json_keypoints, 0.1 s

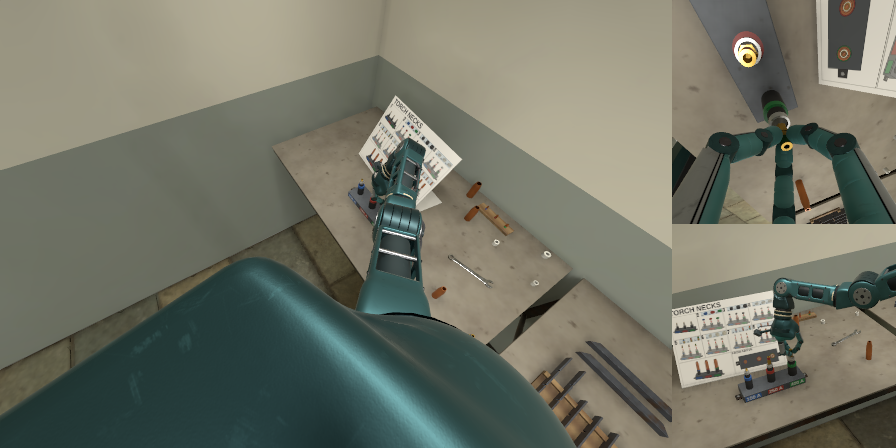R 544 312 135, 13 -22 -97, 52 -81 26, 6, tips 0 -11 151, 10 6 152, -10 6 152. Base. Camera 73 52 817, 34 40 -85, 76 -65 0
{"arm": {"points": [528.2, 337.9, 250.5, 537.5, 322.3, 131.1, 551.2, 300.8, 137.9], "thumb": [0.0, -10.9, 151.2], "index": [10.4, 6.0, 151.9], "middle": [-10.0, 5.8, 152.3]}, "base": [0.0, 0.0, 0.000]}

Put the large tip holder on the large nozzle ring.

{"arm": {"points": [543.1, 342.2, 249.4, 544.8, 321.0, 130.8, 546.8, 301.8, 136.0], "thumb": [0.0, -4.3, 148.5], "index": [0.3, -2.1, 145.8], "middle": [-0.1, -1.2, 146.3]}, "base": [-0.1, 0.0, 0.000]}
